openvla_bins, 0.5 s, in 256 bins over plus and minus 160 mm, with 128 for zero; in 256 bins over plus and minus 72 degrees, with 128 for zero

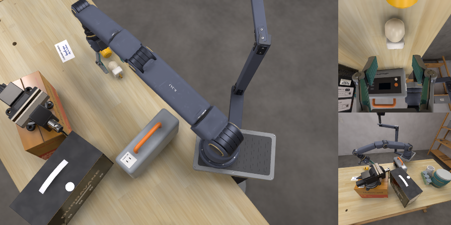R -201 -175 1205, 34 68 65, 80 -57 18, 64. Camera 1164, -1 -31 -95

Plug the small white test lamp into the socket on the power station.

128 127 130 127 128 128 169
